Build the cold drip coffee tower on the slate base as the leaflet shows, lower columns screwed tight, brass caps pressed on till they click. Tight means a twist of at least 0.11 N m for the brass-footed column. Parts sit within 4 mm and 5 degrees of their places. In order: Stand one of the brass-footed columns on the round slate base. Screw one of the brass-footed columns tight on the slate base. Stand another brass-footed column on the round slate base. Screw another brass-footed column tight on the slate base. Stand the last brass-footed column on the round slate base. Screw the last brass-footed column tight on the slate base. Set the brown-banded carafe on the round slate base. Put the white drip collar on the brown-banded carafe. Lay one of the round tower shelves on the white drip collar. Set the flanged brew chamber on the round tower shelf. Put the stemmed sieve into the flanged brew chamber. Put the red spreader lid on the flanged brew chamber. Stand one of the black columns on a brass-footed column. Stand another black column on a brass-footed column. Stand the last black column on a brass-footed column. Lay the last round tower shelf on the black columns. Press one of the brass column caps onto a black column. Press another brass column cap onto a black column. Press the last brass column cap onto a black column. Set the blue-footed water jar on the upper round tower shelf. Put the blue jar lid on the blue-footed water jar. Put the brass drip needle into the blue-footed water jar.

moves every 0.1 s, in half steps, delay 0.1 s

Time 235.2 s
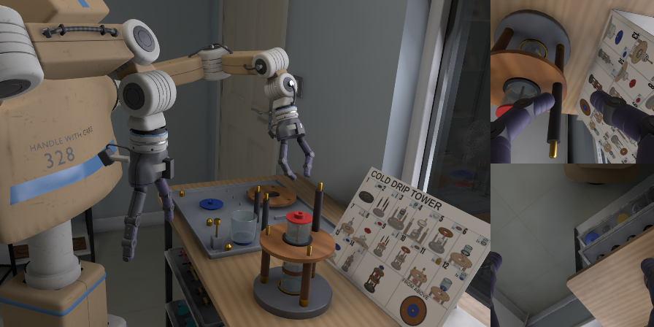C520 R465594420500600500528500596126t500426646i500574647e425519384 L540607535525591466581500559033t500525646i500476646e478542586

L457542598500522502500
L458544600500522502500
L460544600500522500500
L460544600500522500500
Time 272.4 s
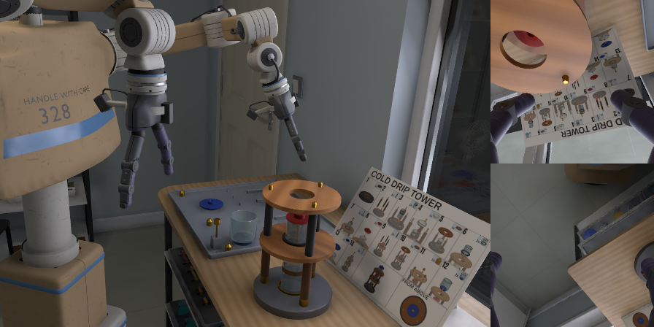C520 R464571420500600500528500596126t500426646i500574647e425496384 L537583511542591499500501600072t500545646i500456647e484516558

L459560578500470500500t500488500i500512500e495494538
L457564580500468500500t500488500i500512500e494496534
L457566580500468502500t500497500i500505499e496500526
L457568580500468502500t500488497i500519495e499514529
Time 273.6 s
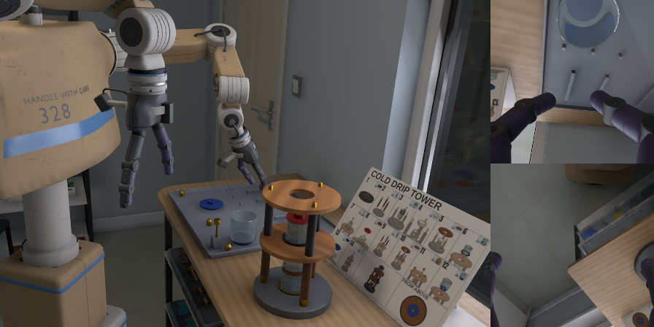C520 R464571420500600500528500596126t500426646i500574647e425496384 L513626559534591525439501579032t500525646i500476646e481529582

L459572578500468500500
L458570576500470500500e478556536
L460568573500470500500e471560544
L464558566500474500500e470552540
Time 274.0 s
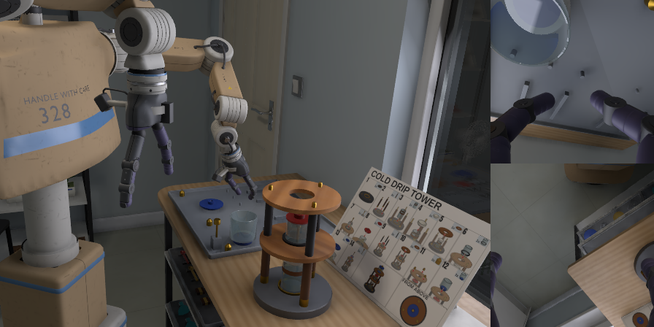C520 R464571420500600500528500596126t500426646i500574647e425496384 L504643577526591533422500562033t500525646i500476646e476543592

L472546554500478500500e477538526
L482524529
L492506508
hold
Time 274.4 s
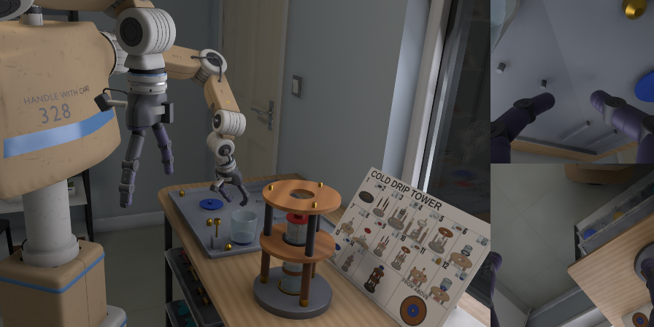C520 R464571420500600500528500596126t500426646i500574647e425496384 L499651586522591536414500552033t500525646i500476646e473548596

hold
hold
hold
L499494496
hold
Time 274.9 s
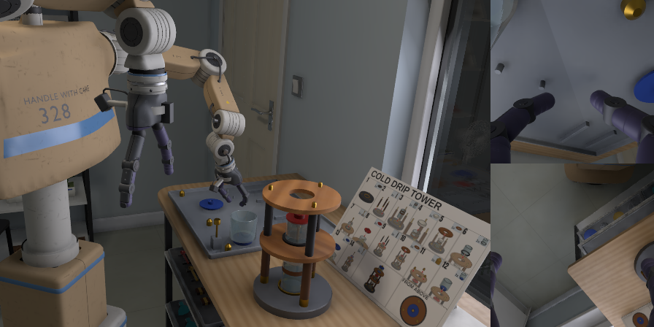C520 R464571420500600500528500596126t500426646i500574647e425496384 L499651586522591536415500552033t500525646i500476646e473548596

hold
hold
B501499501
B505494510
B512484526
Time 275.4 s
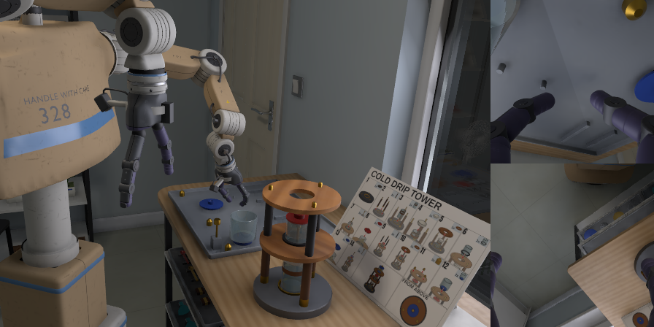C520 R465571420500600500527500596126t500426646i500574647e425496384 L499651586522591536415500552033t500525646i500476646e473548596

B520474542
B527466556
B533460566
B535458570
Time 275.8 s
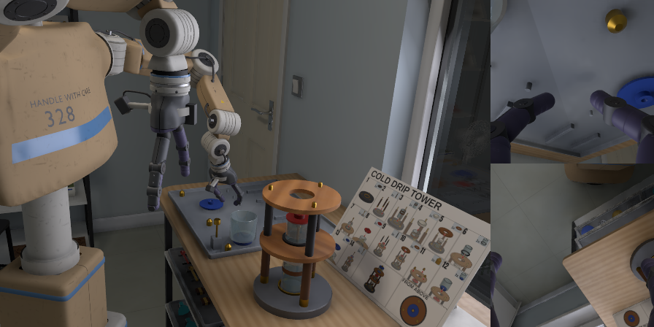C520 R476571418500600500517500599126t500426646i500574647e441496377 L493651586518591538409500542033t500525646i500476646e466548592

B535458570
B532462564
L494498501 B527467554
B519476538
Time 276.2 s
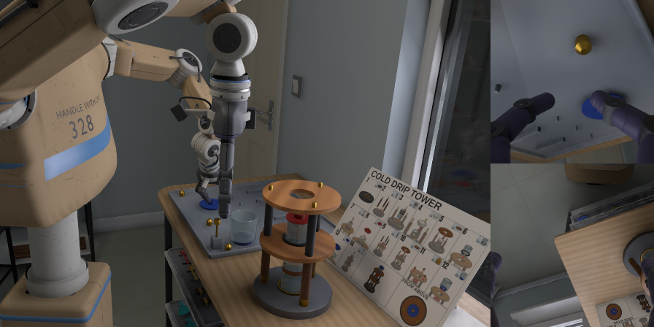C520 R498571416500600500497500600126t500426646i500574647e472496370 L482651584510591541403500524033t500525646i500476646e453548586

B511486522
hold
hold
hold
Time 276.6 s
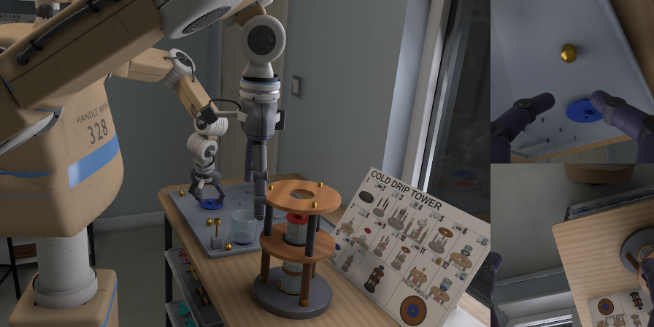C520 R507571416500600500490500599126t500426646i500574647e483496369 L478651583507591542401500517033t500525646i500476646e449548583

hold
hold
hold
hold
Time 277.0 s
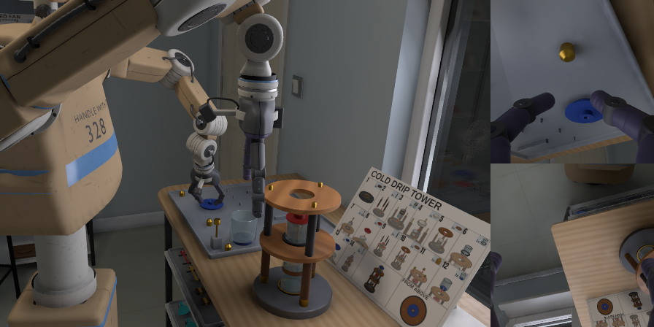C520 R507571417500600500490500600126t500426646i500574647e483496369 L478651583507591541401500517033t500525646i500476646e450548583

hold
L499518496
L503540493
L503552493
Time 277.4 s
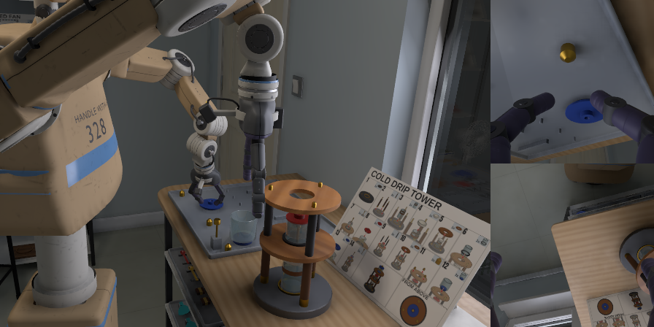C520 R506571417500600500490500600126t500426646i500574647e483496369 L478653583507591541401500517033t500525646i500476646e450548583

L501554494
L499550496
L498542499t500495500i500504500
L498524499
